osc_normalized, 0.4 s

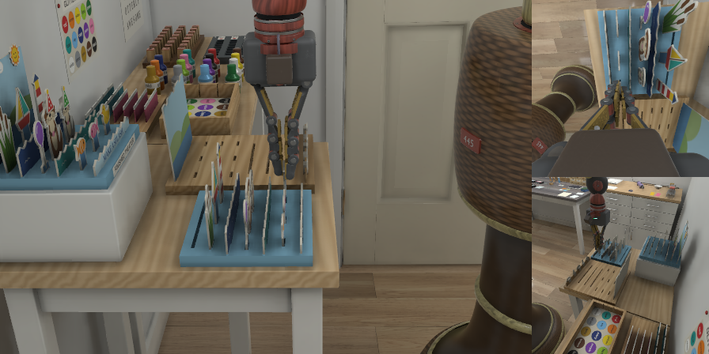R 574 127 876, -1 0 -100, 95 -31 -1, 2. Camera 808 943 1261, -22 -87 -43, -96 26 -4

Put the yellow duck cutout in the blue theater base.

[0.000, 0.000, -0.047, 0.000, 0.000, 0.000, 1.00]
